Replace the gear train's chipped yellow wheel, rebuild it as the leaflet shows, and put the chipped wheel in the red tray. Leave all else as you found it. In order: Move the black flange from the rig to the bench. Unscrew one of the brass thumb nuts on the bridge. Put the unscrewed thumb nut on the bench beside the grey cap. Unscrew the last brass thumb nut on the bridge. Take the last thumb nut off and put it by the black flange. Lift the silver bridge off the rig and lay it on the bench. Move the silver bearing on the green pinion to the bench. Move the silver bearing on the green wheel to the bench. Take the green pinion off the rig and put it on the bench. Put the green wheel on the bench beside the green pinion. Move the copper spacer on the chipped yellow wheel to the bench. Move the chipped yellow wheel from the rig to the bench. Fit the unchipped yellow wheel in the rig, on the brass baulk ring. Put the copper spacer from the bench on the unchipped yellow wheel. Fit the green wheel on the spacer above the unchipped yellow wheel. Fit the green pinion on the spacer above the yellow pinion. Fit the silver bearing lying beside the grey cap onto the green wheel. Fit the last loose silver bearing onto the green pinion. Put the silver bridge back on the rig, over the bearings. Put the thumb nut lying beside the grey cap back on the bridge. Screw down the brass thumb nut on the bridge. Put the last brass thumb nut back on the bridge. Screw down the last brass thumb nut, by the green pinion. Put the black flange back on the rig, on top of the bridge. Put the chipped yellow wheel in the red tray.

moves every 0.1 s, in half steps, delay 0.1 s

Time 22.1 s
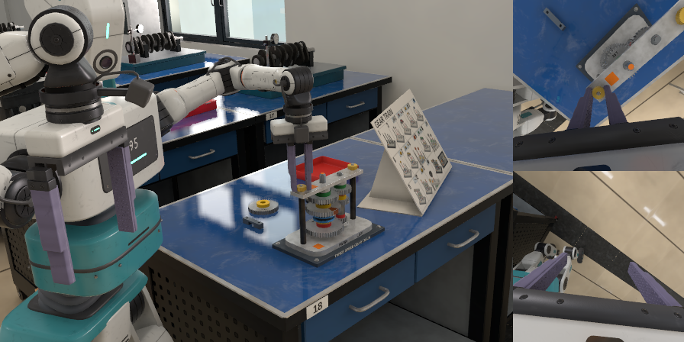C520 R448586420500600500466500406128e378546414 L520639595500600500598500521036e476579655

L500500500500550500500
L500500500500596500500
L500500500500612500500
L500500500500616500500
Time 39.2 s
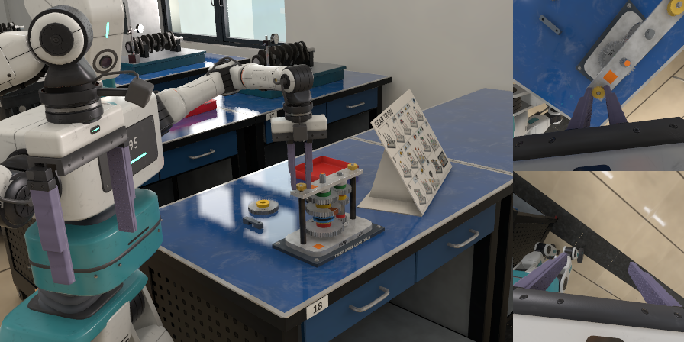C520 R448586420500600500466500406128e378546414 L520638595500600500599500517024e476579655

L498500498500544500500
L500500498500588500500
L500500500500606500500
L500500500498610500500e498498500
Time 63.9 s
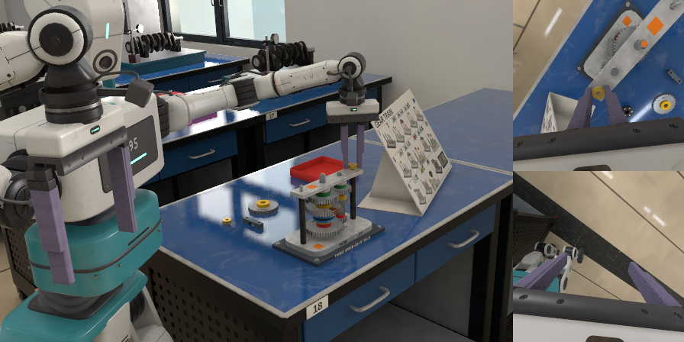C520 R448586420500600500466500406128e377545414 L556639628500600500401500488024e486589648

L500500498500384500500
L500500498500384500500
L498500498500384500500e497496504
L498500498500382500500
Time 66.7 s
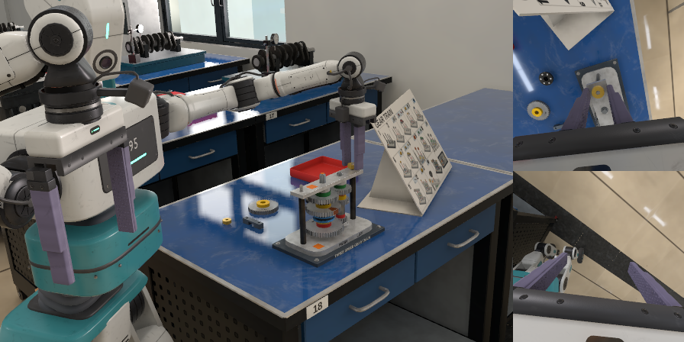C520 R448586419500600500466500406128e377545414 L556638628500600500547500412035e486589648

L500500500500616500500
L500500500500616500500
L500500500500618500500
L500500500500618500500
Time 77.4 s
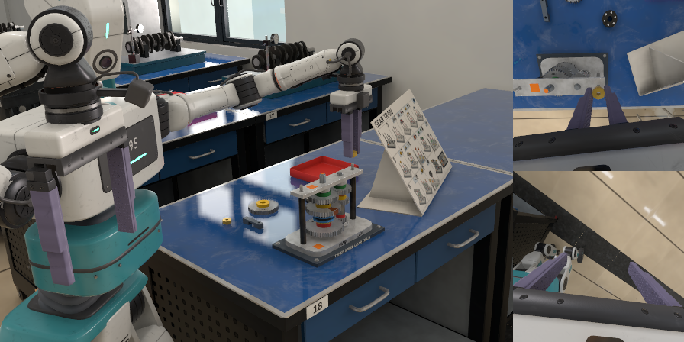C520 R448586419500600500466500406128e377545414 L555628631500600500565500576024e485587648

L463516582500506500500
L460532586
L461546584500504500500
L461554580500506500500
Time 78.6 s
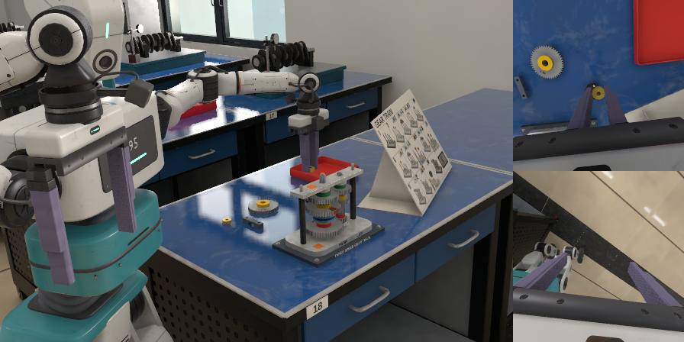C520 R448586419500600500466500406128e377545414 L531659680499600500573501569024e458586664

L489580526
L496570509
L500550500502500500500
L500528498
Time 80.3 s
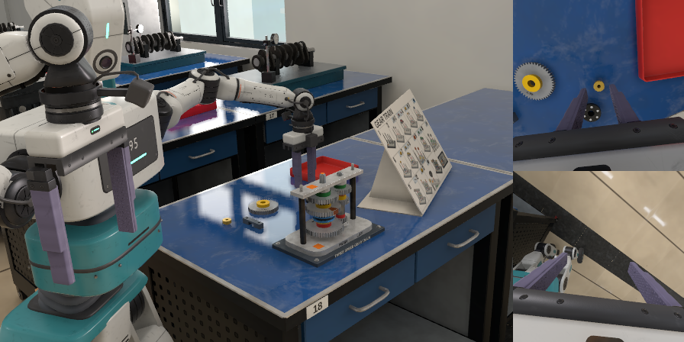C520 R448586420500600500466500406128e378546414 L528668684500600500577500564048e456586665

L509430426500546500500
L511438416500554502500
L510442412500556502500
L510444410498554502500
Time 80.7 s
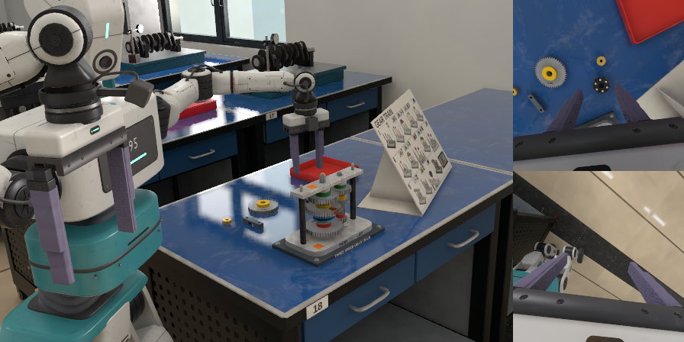C520 R447586419500600500466500406128e377545414 L530654670500600501593499537066e455585665

L512444413498554502500
L512444413500556502500
L512444411500556500500
L510446410498554500500
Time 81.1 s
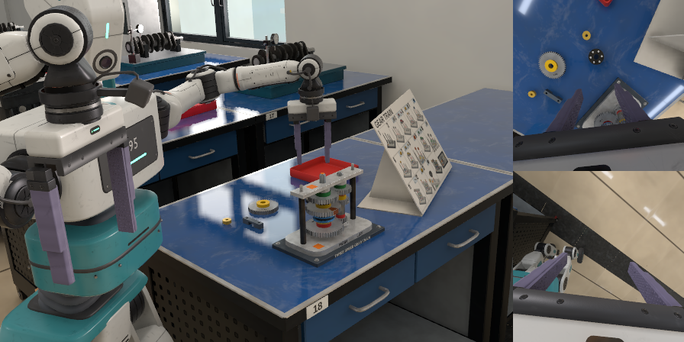C520 R448586420500600500466500406128e377545414 L533641651500600501600500495066e460586664

L511454406498556502500
L513464403500556502500
L514476401500554500500
L512490402500552500490
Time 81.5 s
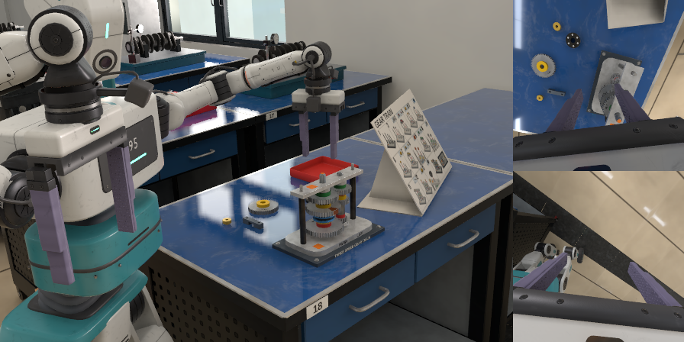C520 R448586419500600500466500406128e377545414 L536630627500600501586500449066e474588657

L508506422500542502500
L507522444498530502500
L504542472498514500500
L502554492
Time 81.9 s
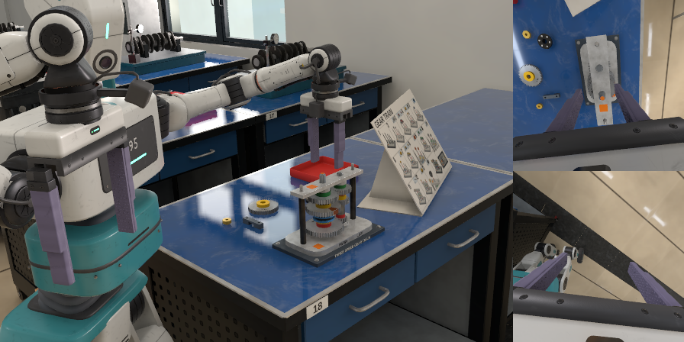C520 R448586419500600500466500406128e377545414 L538633612500600500568501426057e480590653

L500546500
L500532502
L500518500
L500510500500502500476
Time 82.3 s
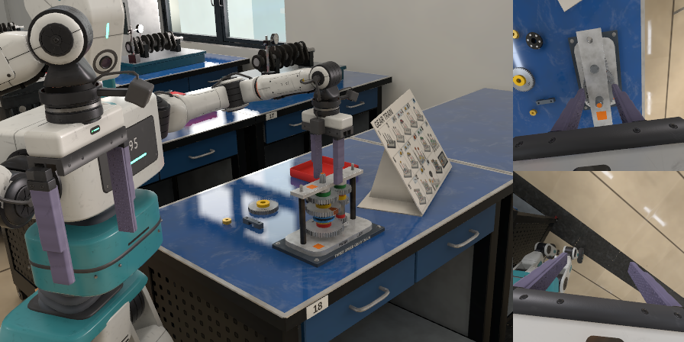C520 R448586419500600500466500406128e377545414 L538642612500600500568500427056e478591654

Le500494502
hold
hold
hold
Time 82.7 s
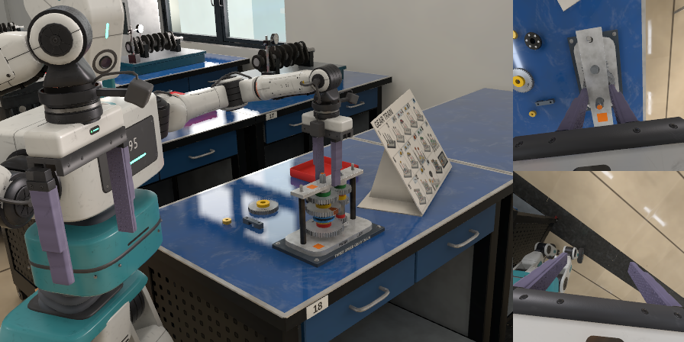C520 R447586419500600500466500406128e377545414 L538642612500600500567500426043e478590654

hold
L500490500
L500474500
L502456498
L500446500
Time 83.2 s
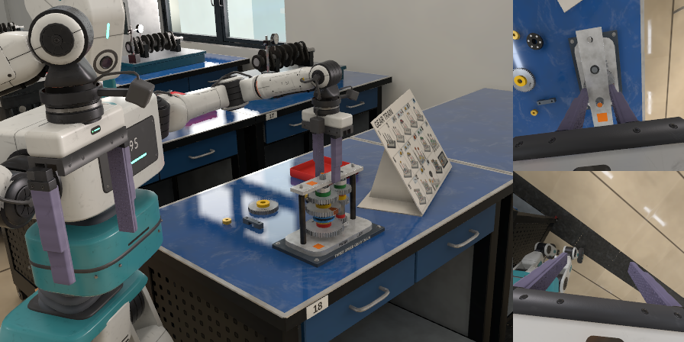C520 R448586420500600500466500406128e377545414 L538639612500600500567500426043e479590654

L494446507
L488456520
L474476546
L459498569
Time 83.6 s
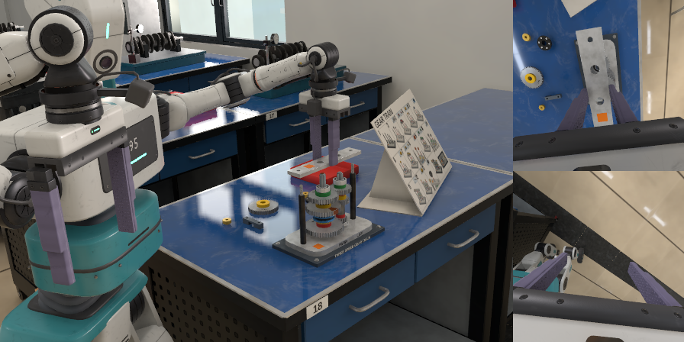C520 R448586419500600500466500406128e377545414 L536629615500600500567500426043e479588653

L451516582
L448526585
L448534585
L448538585
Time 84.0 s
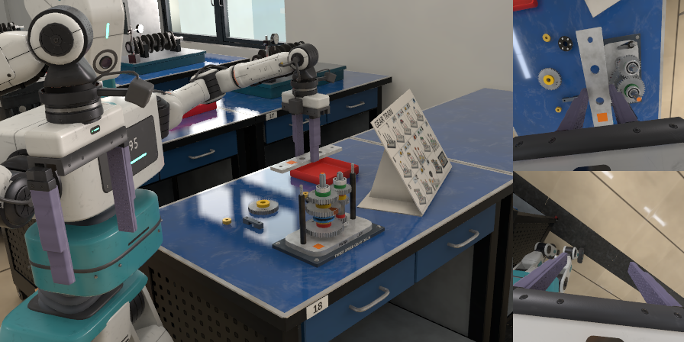C520 R448586420500600500466500406128e377545414 L525633633500600500567500426043e462586663

L450540584e416486522
L450542584e417492516
L450542584
L450540584
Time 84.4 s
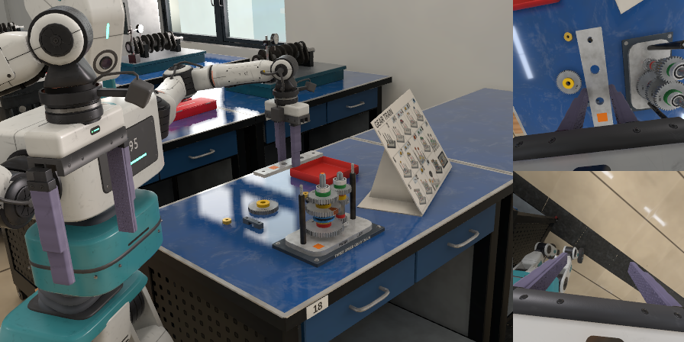C520 R448586420500600500466500406128e377546414 L514643651500600500567500426043e443583668

L450540584
L450542584
L451542582e449500498
L451542582e458506498
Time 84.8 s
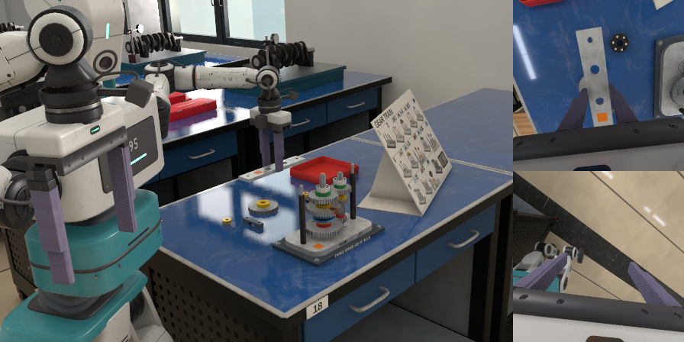C520 R448586420500600500466500406128e377545414 L501654672500600500567500426043e426580668

L451542582
L451546580
L459558569
L469570553
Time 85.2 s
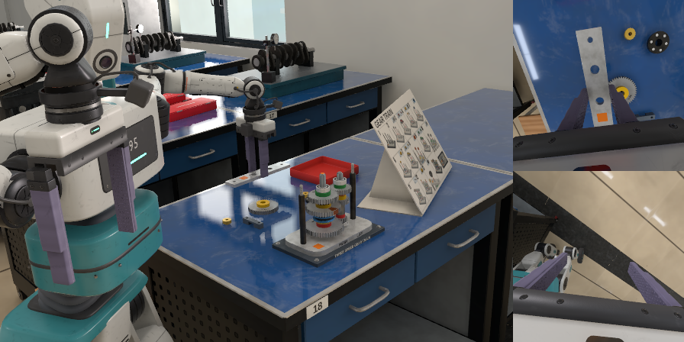C520 R447586420500600500466500406128e377545414 L490665689500600500567500426043e420581667

L484572527e507522504
L496566507
L502548498
L500528500
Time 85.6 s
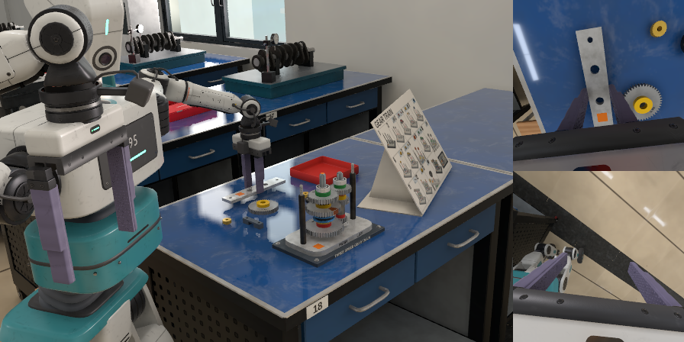C520 R448586420500600500466500406128e377545413 L488679693500600500567500426043e422584667

L500514500
L500508498500500500522
L500502498
hold
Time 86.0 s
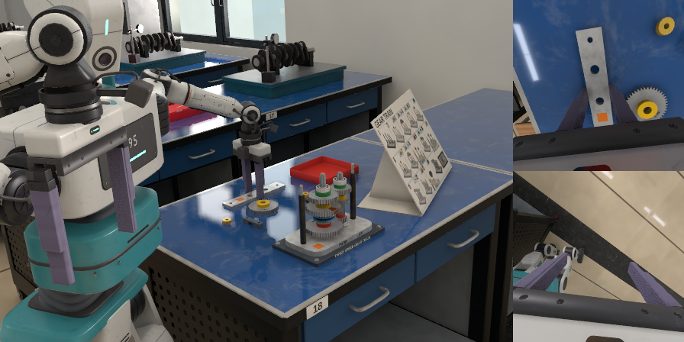C520 R447586419500600500466500406128e377545413 L488682693500600500567501426043e424585668

hold
hold
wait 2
L500488500
L500472500
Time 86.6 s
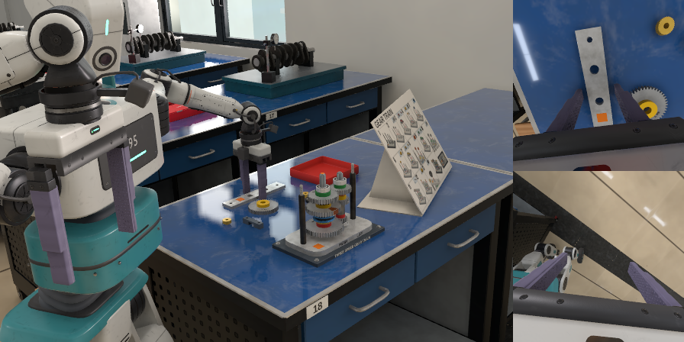C520 R448586420500600500466500406128e377545413 L488681693500600500567500426065e423585668

L502446498
L506426491500500500489
L520422473e492490498
L536426454
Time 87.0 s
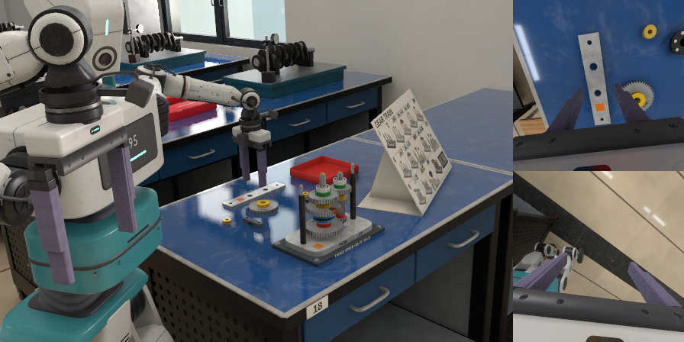C520 R448586419500600500466500406128e377545413 L489669691500600501567500426065e421582667

L549438438
L555452428
L558458424
L558458424498500500500e546510503
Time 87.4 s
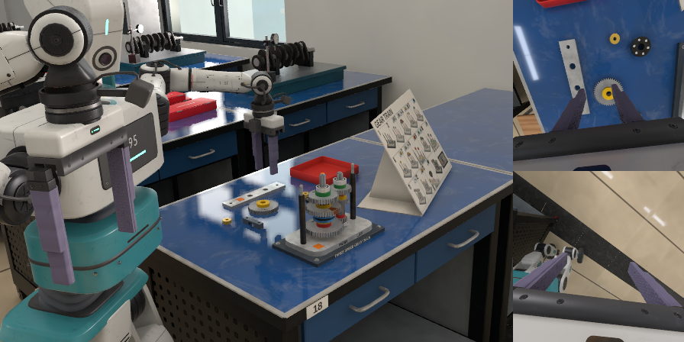C520 R448586419500600500466500406128e377545413 L500656677500600501567501426054e425580668

L558458424
L558456426
L556458426
L558458426
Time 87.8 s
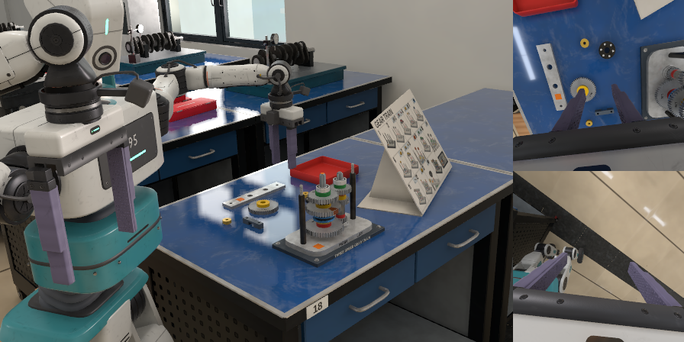C520 R448586419500600500466500406128e377545413 L515645659500600500567500426054e441582668

L558458426
L558458426
L558458426
L558460424
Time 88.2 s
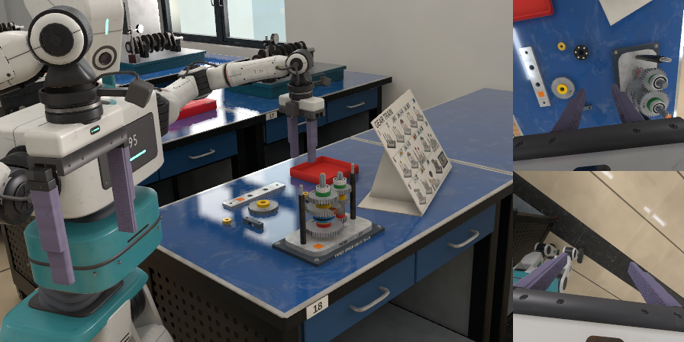C520 R448586420500600500466500406128e377545413 L527637645500600500567500426054e453583666

L559466422
L559474422
L558486426
L552498435500500500492
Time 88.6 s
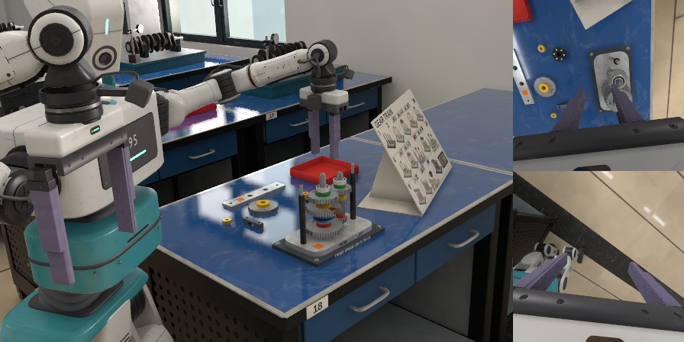C520 R448586419500600500466500406128e377545413 L542630626500600500567500426054e477586655

L535518456
L517538477
L506556491
L502562498
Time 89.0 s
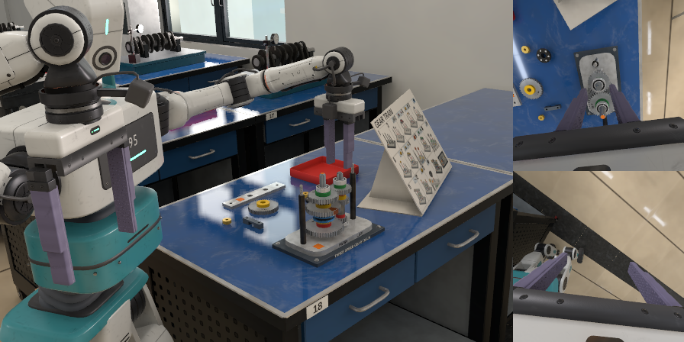C520 R448586420500600500466500406128e377545413 L547637619499600500567501426046e482588651

L500550500
L500530500
L500516500
L500508500
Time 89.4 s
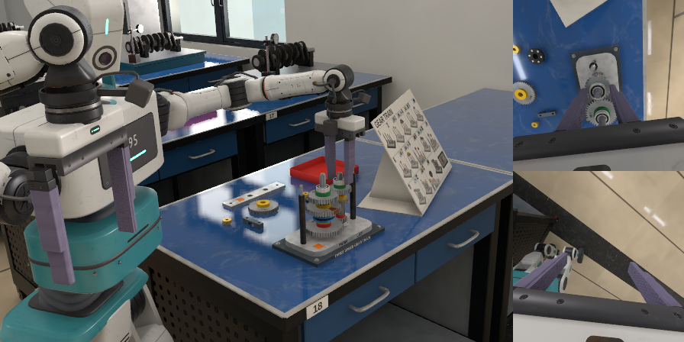C520 R448586419500600500466500406128e377545413 L547645619500600500567500426046e481590652

L500504500
hold
hold
L500500500500500500476
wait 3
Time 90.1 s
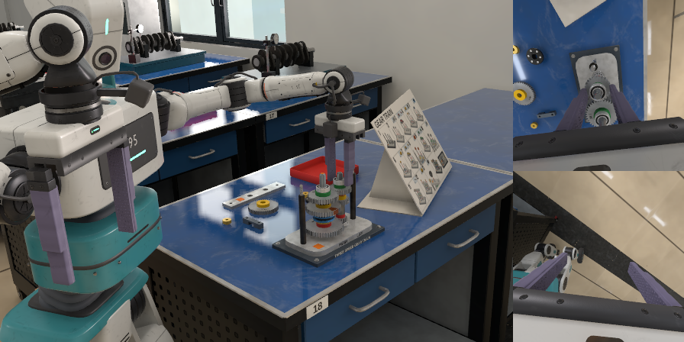C520 R448586419500600500466500406128e377545413 L547645619500600500567500426046e480590652

hold
hold
hold
hold
L500488500e502508498
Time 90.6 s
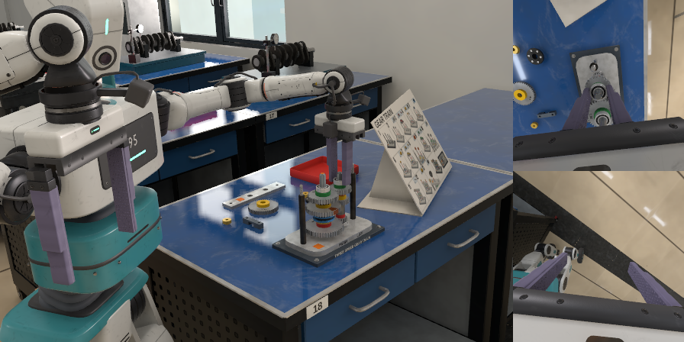C520 R448586420500600500466500406128e377545413 L547645619500600500567500426033e480590652

L500472500
L500446500
L500428500
L496434507
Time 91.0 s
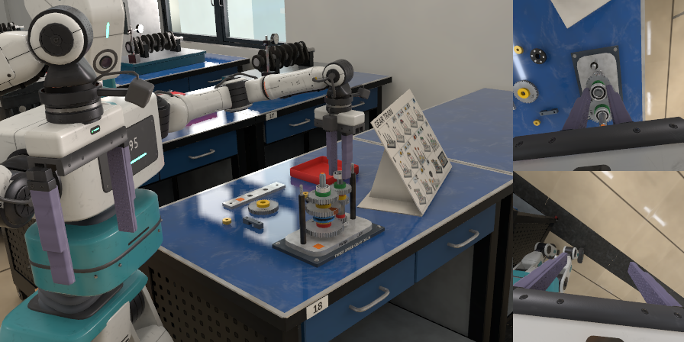C520 R448586420500600500466500406128e377545414 L547637619500600500567500426033e482589651

L489450522
L474476548
L461500570
L455522581
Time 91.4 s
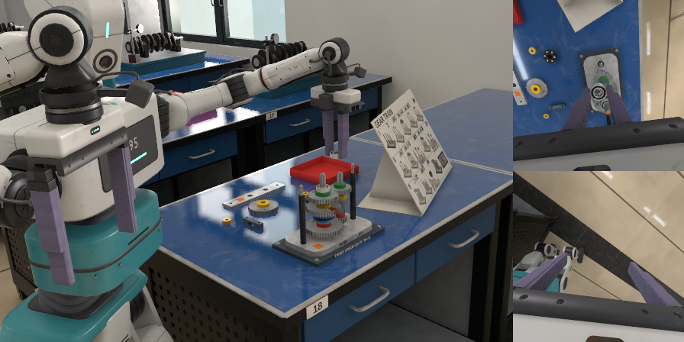C520 R448586419500600500466500406128e377545414 L543628627500600500567500426033e476588656

L455534583
L457548581
L460556578
L461560574
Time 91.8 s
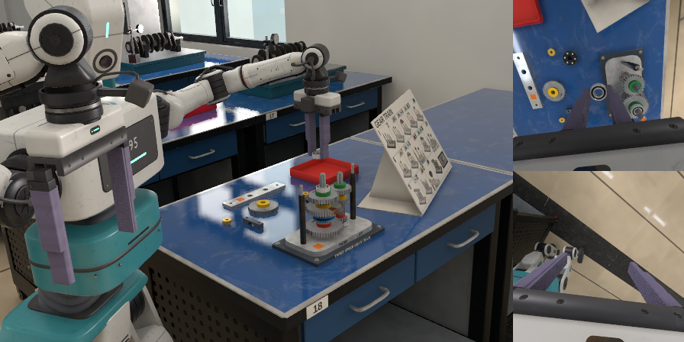C520 R448586419500600500466500406128e377545414 L533637645500600500567500426033e460585664

L461562574
L461562574e444490515
L461562574e453492511
L461564572e460494508
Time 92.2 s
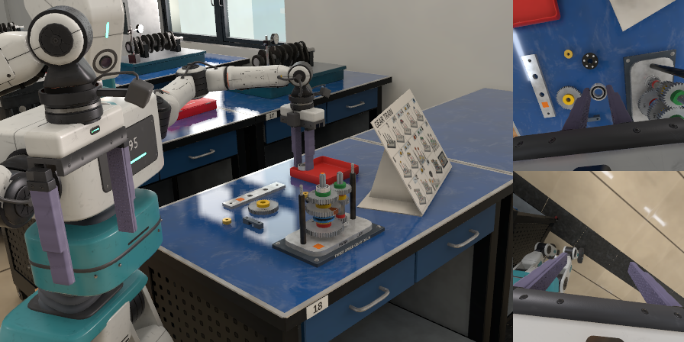C520 R448586419500600500466500406128e377545414 L524649659500600500567500426033e450583666

L462566568
L470576557
L477584542
L489580522
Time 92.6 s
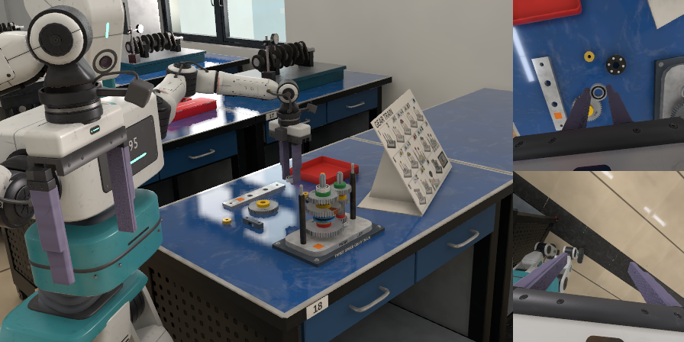C520 R447586419500600500466500406128e377545414 L516668675500600499567500426033e444582667

L496566507
L500546502
L500528500
L500514498
